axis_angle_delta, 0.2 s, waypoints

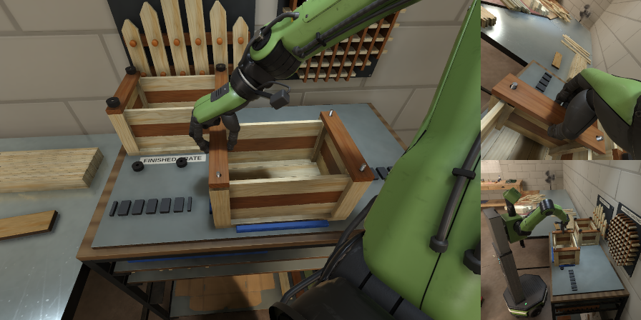R 443 -207 1027, 5 4 -100, 53 85 6, 33, tips 15 14 125, 24 61 126, 6 63 126, -10 43 56. Base. Head -35 47. Camera 115 -46 1365, 56 -39 -73, -58 -82 0

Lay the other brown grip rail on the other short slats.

position: 0.0 0.0 -0.5; rotation: -0.02 -0.88 0.47 0.7; gripper: 1.8; thumb: 0.0 1.7 -0.2; index: -0.3 -1.1 -0.4; middle: 0.0 -0.4 -0.2; ring: 0.0 0.0 0.0
base: 0.0 0.0 0.0
